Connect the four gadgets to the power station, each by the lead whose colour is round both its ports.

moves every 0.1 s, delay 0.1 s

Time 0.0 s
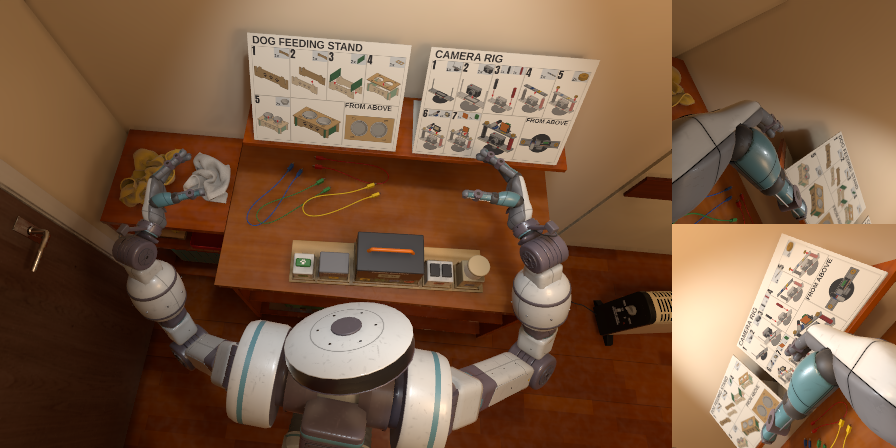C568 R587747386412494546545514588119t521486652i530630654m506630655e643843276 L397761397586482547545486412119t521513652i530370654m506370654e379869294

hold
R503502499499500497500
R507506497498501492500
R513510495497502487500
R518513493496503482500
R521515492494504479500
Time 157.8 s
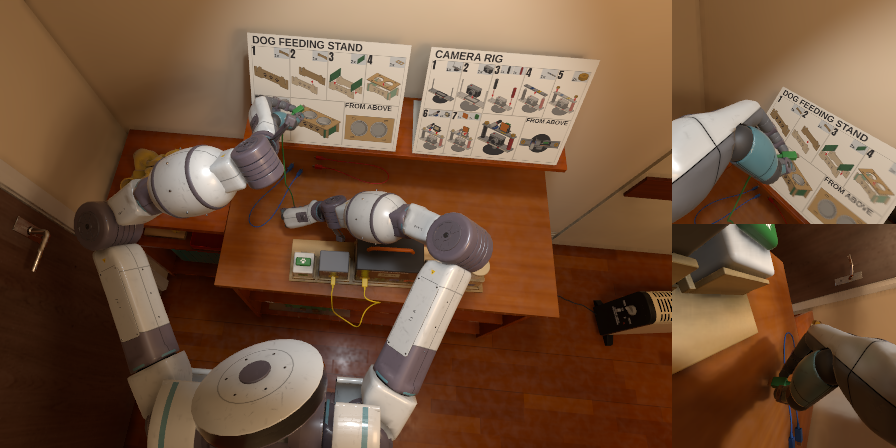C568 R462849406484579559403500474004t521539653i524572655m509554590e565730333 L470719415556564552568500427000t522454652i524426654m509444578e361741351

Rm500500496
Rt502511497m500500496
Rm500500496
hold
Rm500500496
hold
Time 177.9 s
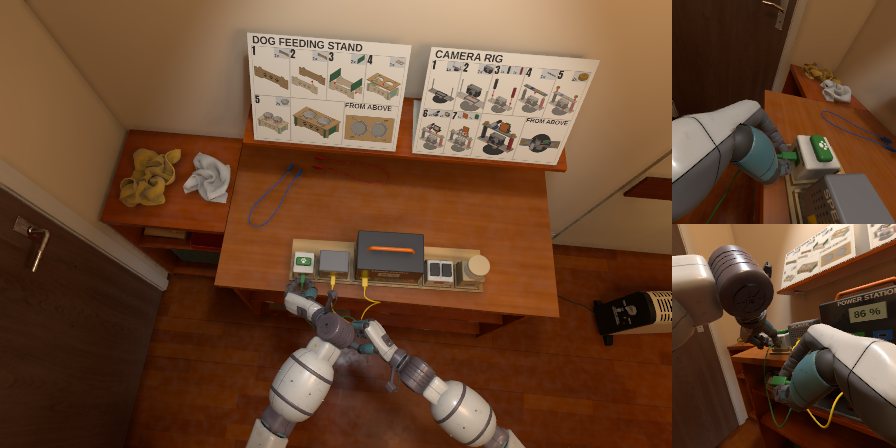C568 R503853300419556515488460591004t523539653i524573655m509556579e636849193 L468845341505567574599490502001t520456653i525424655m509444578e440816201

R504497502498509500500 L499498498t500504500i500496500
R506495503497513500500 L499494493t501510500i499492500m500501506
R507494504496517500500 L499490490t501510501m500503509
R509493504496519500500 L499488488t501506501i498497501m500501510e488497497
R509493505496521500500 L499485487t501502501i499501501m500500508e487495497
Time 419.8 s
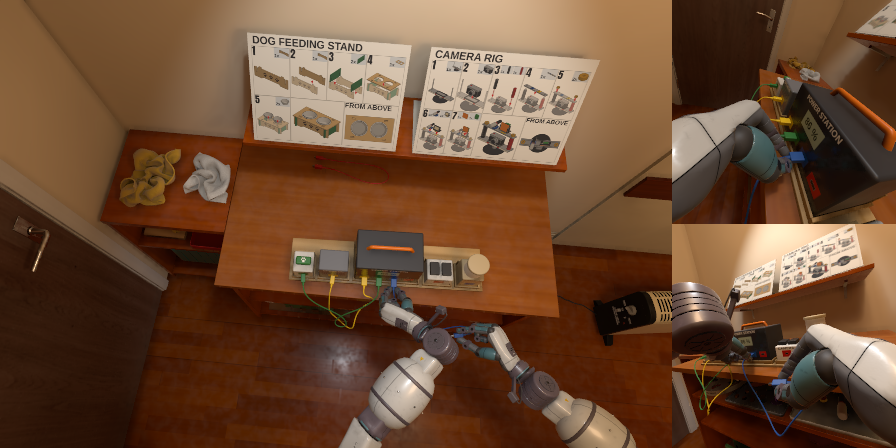C568 R594845298425559530503458591000t521542653i524568655m509556579e714814177 L541845333505564576600496497000t521454653i524429654m509446589e497825202

Re495519493
Re494520493
Re493522492 Lt501495498i501507498
Re492523492 Lt501494498i501508498m500500499
Re491525491 Lt501493498i501509498
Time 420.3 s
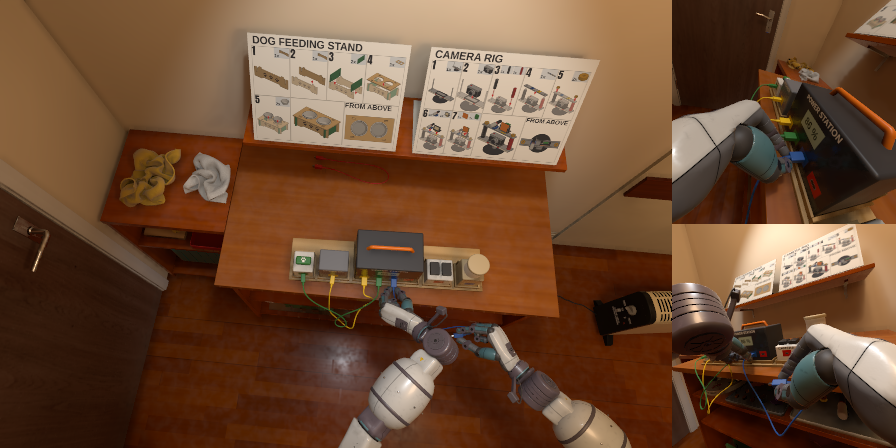C568 R594845298425559530503458591000t521542653i524568655m509556579e711823173 L541845333505564576600496497000t521454653i524429654m509446589e497825202

Re489528491 Lt501492498i501510497m500500498
Re486530490 Lt502491498i502510497
Re483532489 Lt502490497i502511496
Rt503512497i502487496e482531490 L501500502t501489497i502512496m500500499
Re488521493 Lt501488496
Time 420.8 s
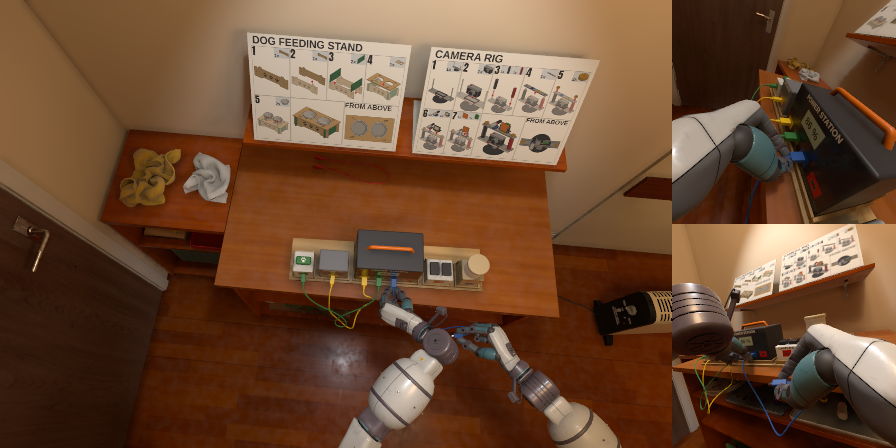C568 R594845298425559530503458591000t521542653i524568655m509556579e705837169 L541845333505564576600496497000t521453653i524431655m509446587e497825202

Lt501487496i502513495m500500499
R501500501 Lt502486496i503515495m500500499
hold
Lt502484495i503516494m500500499
Lt502484494i503517493m500500499
L501501501t501489496i502512495m500500501
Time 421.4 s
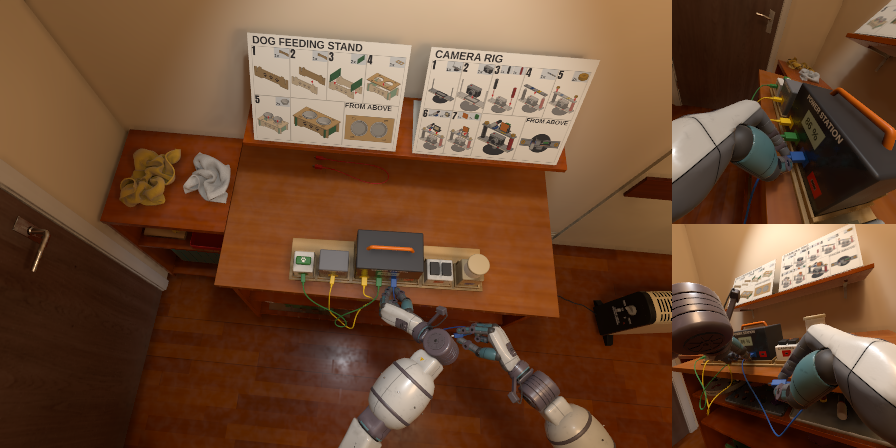C568 R594845298425558530503458591000t522541653i524568655m509556579e702842167 L541845333504565576600496497000t522452653i525431655m509445585e497825202

Lt500500499i500501499m500500505
L501501500t500509500i499493500m500500507
Lt499510501i498491501m500500506
Li498491501
L500500500
L500497497t500501500i500499500
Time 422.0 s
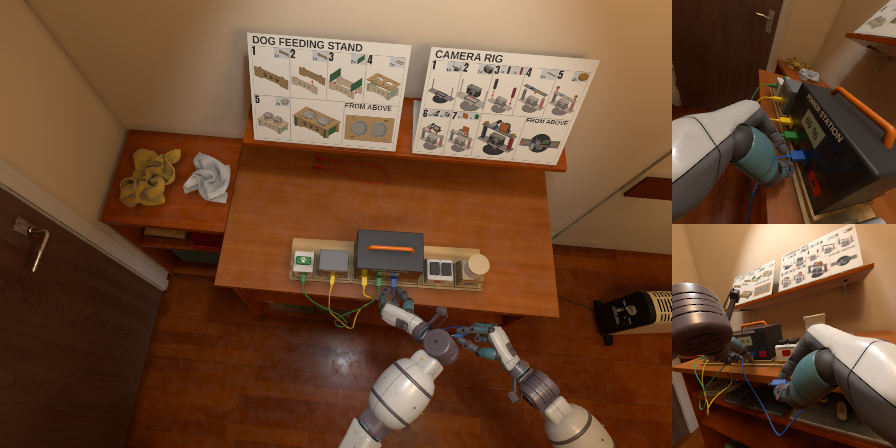C568 R594845298425558530503458591000t522541653i524568655m509556579e702842167 L542845333505564576600496497008t521462653i523421655m509446593e497825202

L499493493i500501500
L499491491
L499491490
R500500500499502500500 L499491490
R500499501499505500500 L499489490e491498499
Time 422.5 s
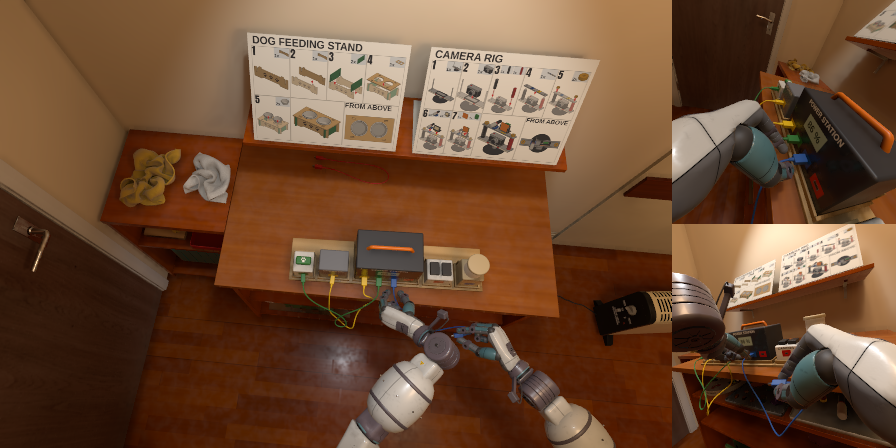C568 R594845298424558530503458591000t522541653i524568655m509556579e702842167 L541842330505564576600496497008t521462653i523422655m509446593e495826201

R500499501498507500500 L499482487e489496500
R501498502498508500500 L499474485e489494500
R502497502497510500500 L500467486e490490502
R502496504497514501500 L501461491499502500500e493485505
R502497505496519502500 L503458499498504500500e497480509
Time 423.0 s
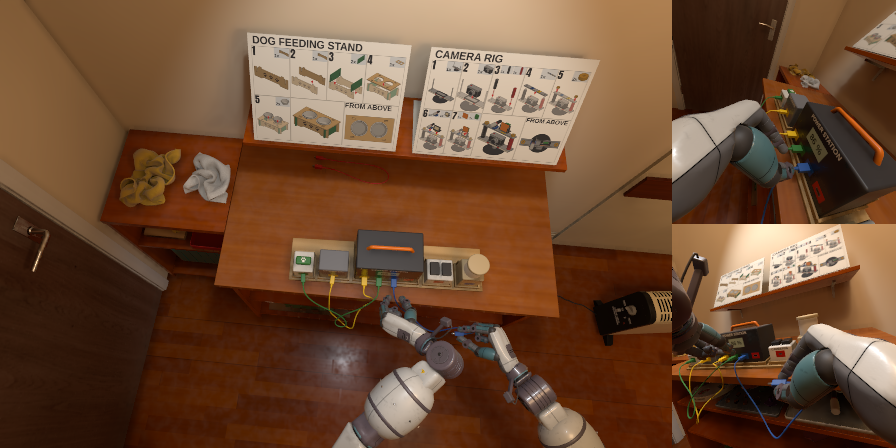C568 R595845299428559536514461591000t522541653i524568655m509556579e694852164 L541832323505564577600496497008t521462653i523422655m509446593e490824201

R503496506495523502500 L504457508497506500500e500475511
R503495506494525502500 L507462515495510501500
R503494507494526503500 L508466519493514502500
R502495507494526503500 L508476520492516503500
R502495507495526504500 L508486521492518503500
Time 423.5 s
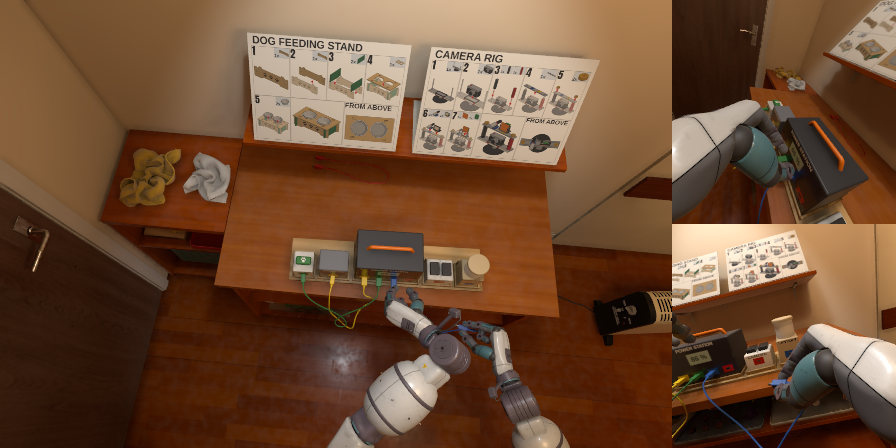C568 R597842302442561555548471583000t522541653i524568655m509556579e667872162 L544812327514570570599497483008t521462653i523422655m509446593e489812206

R502494507495526504500e436514512 L507493521492519503500
R501494508495526505500e440507515 L507495521492519504500
R501494508496526505500e456498522 L507495520493518504500
R500495508496526505500e475490527 L508495520493518505500
R502494508497526505500e483485531 L508496520493518505500
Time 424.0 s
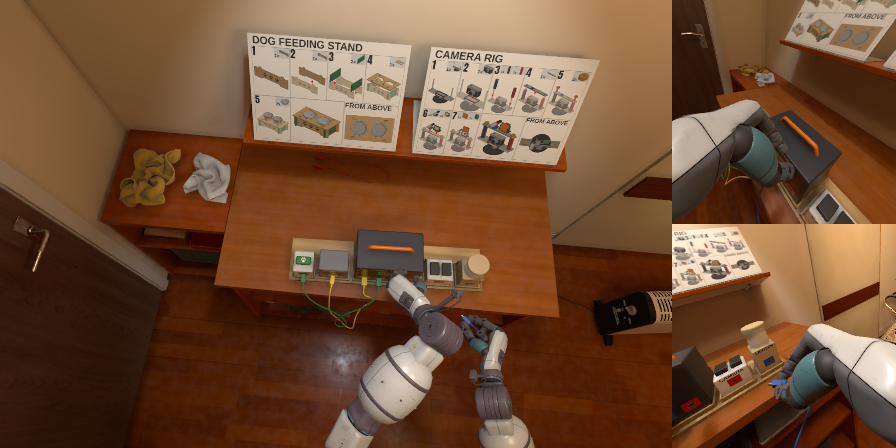C568 R600840307464562570581483556000t522541653i524568655m509556579e638878168 L549808337528580553589499454008t521462653i523422655m509446593e490802210

R502493509497526506500e481482533 L509496521494518506500
R501494509498526506500t501512496e484480535 L508506520495516505500
R500494509498525506500e488477537 L507516518496513505500
R501495509499523505500e484479531 L506523514498508503500
R502496508499520505500e476483523 L505521509
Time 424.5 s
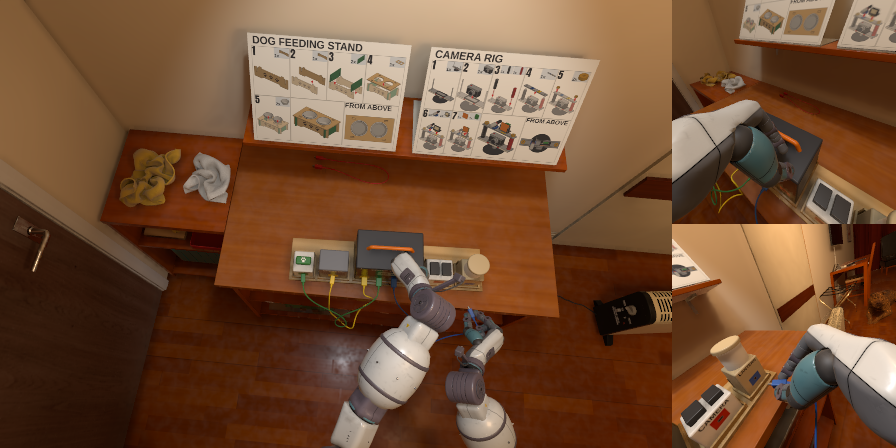C568 R602837311491562578599494516000t521541653i524568655m509556579e630870184 L553809346533588534573500431008t521462653i523422655m509446593e497794213

R500501505499514504500e478491513 L502518504
R499507503499509502500 L502515502
R500514502 L502514502
R501515501 L503516503
R501513501500500500500 L502517504
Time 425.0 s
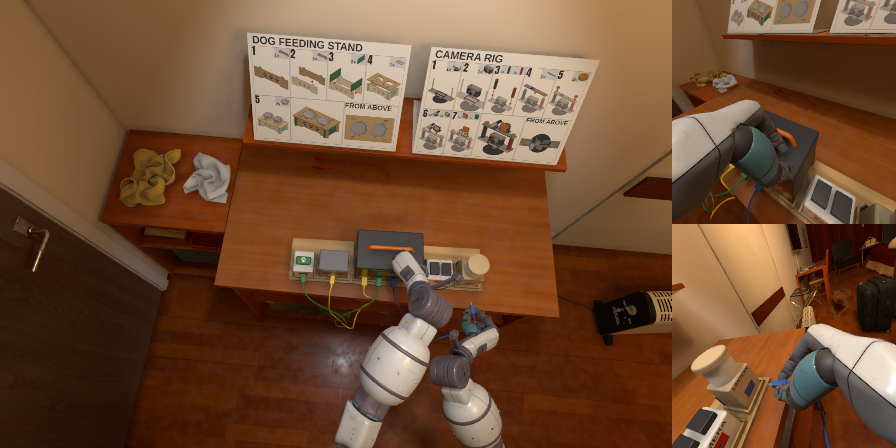C568 R603839313505563578600500493000t521541653i524568655m509556579e622866190 L554816348533588534570501429007t522461653i523422655m509446593e499796213

hold
hold
Lt498502501
Lt498503501i500500499
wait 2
R500504504 Lt497504501
R500505505
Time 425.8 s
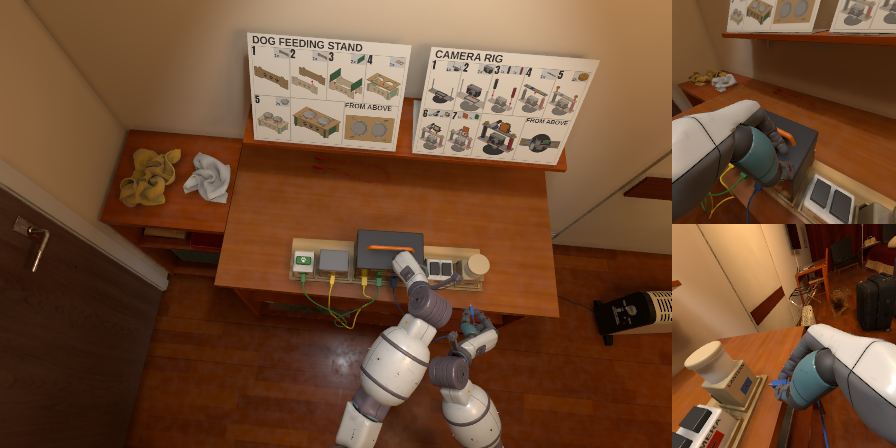C568 R603841313505563578600500493000t521541653i524568655m509556579e622867188 L555816348534588533570500429006t523460653i524422654m509446593e500796213

hold
R501504503 Lt497505501
Li500500501
Lt496505502
Lt496506501
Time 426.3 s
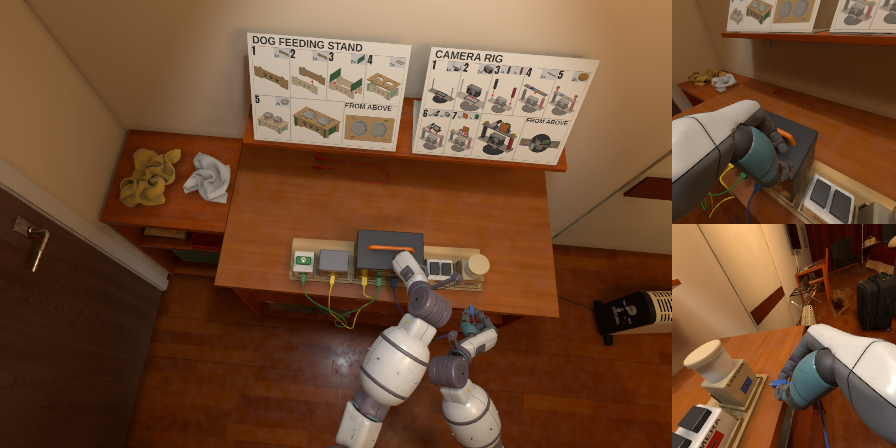C568 R603842313505563578600500493000t521541653i524568655m509556579e622867188 L555816348534588533570500429006t522460653i523422655m509446593e500796213

L502515503
L502511503t496506501
L502509503t496507502
L502508503
hold
hold
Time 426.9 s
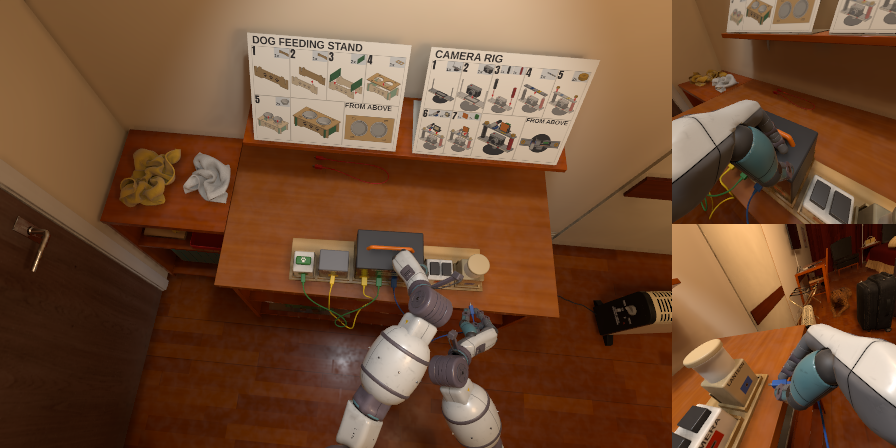C568 R603842314505563578600500493000t521541653i524568655m509556579e622867189 L555815348533588533570500429007t521461654i523422655m509446593e500795213

R500504510501502500500
R501508519502505500500
R501511527502506500500e490488514 Lt498507501
R501511529502506500500e491486516
R501508525502504500500 Lt498506500
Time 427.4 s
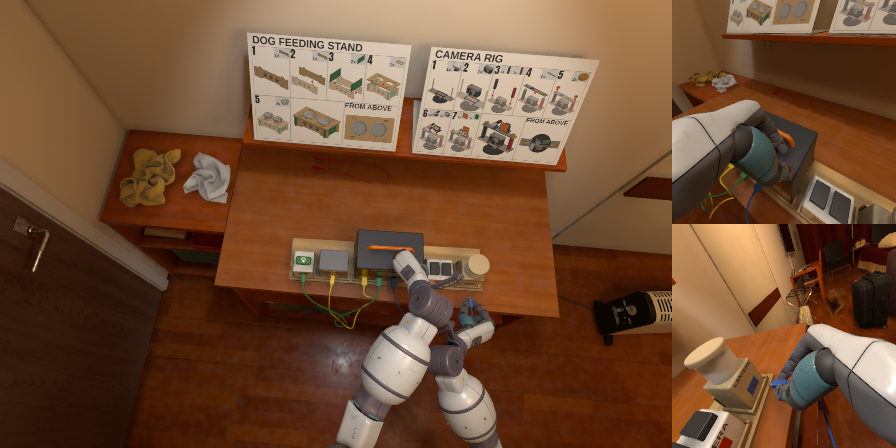C568 R604845321510561579599500487000t521541653i524568655m509556579e620864192 L555815349533588533570500429008t521462654i523422655m509446593e500795213

R501504519
R501501511
R501500505500500500500 Lt498505501
L501509501
hold
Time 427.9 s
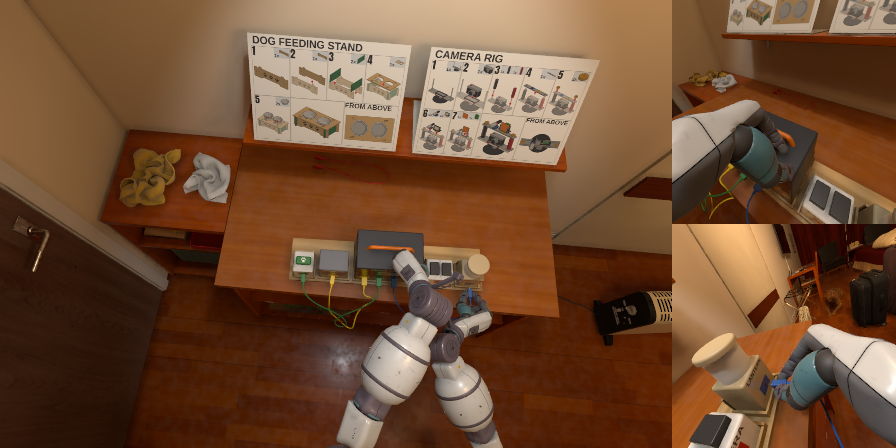C568 R605846328513560579599500484000t521541653i524568655m509556579e617860196 L555815349533588533570500429008t521462653i523422655m509446593e500795213

Lt499505501
R500502501
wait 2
Lt498504501
R500501499
hold
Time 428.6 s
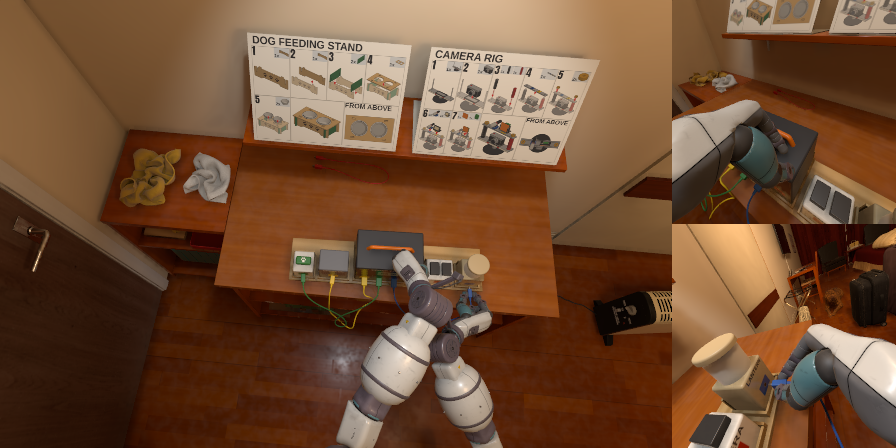C568 R605846328512559579599500484000t521541653i524568655m509556579e617860196 L555816348533588533570500429008t521462653i523422655m509446593e500795213

hold
hold
R500501504501501500500
R500501507
R500502508 Lt498504501
R501502506
